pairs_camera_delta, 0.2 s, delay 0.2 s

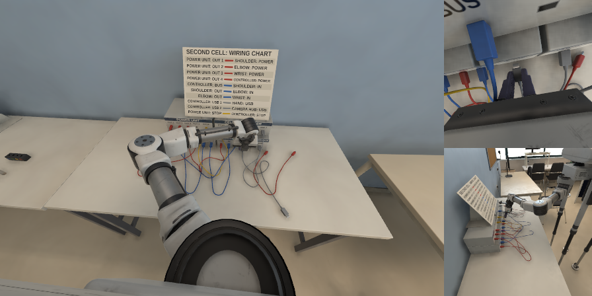R 109 0 788, 2 35 94, 100 5 -4, 16. Base. Head 5 49. Camera 633, 0 -66 -75

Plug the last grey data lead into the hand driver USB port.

position x=+1 y=-8 z=+7 grip=-16 | head pan=-0.1 tilt=+0.0
